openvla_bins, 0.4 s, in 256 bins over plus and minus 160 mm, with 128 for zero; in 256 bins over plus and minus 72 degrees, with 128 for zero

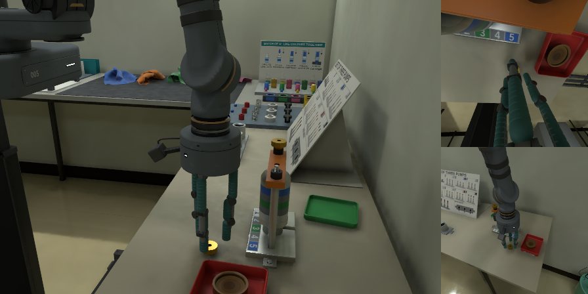R -19 159 676, -1 93 36, 65 28 -71, 44. Base. Camera 429, 1 -93 -36

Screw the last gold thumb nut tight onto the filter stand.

128 130 129 128 128 127 88 128 128 128
